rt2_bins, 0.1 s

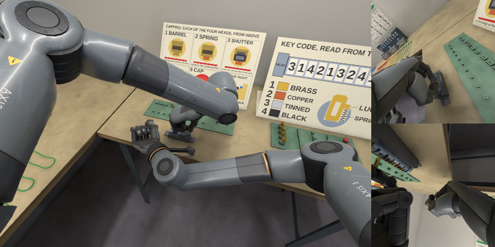R 529 191 918, 81 37 46, 16 61 -78, 0, tips 38 63 102, 25 42 64, 6 40 65, -13 37 59. L 534 58 867, 0 0 -100, -4 -100 0, 0, tips 17 -39 108, 24 -50 109, 6 -44 66, -13 -42 59. Base. Head 6 46. Camera 130 8 1322, 69 7 -72, 10 -99 0

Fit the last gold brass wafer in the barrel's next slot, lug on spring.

0 128 128 128 128 128 128 255 128 128 128 128 128 128 128 128 128 128 128 128 128 128 127 128 128 128 255 128 128 128 128 128 128 128 128 128 128 128 128 128 128 128 128 128
